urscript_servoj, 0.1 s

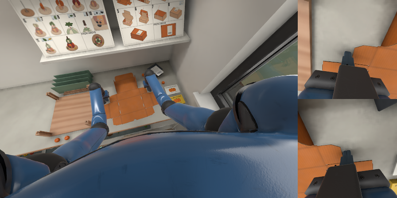R joints -9 26 63 1 -86 5, 598 -131 16, 6 2 -100, 7 -100 -1, 0. L joints 6 20 73 1 -89 -2, 570 263 18, 7 -1 -100, 7 -100 1, 0. Torso joints 724. Base. Camera 91 -14 830, 44 -11 -89, -23 -97 0
servoj([-0.1571, 0.4563, 1.1049, 0.0091, -1.4974, 0.0903]) # right
rq_move(255) # right
servoj([0.1031, 0.3464, 1.2807, 0.0153, -1.5577, -0.0310]) # left
rq_move(255) # left
set_torso([0.724])
set_base([0.000, 0.000, 0.0000])

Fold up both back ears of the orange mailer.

servoj([-0.1529, 0.4656, 1.0663, 0.0169, -1.4676, 0.0832]) # right
rq_move(241) # right
servoj([0.0985, 0.3535, 1.2462, 0.0140, -1.5323, -0.0181]) # left
set_base([0.000, 0.000, 0.0002])
